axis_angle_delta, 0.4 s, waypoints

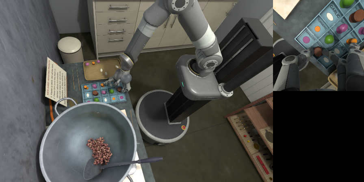R 510 -21 29, 11 13 -98, 79 -61 1, 25, tips 0 -26 175, 30 106 171, 0 22 178, -30 106 172. Base. Camera 615 505 950, -21 -47 -86, -98 11 18

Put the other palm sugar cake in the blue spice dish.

position: 0.0 0.0 0.1; rotation: 0.00 0.01 -1.00 0.5; gripper: 2.8; thumb: 0.0 -0.2 0.0; index: 0.0 0.1 0.0; middle: 0.0 0.2 0.0; ring: 0.0 0.1 0.0
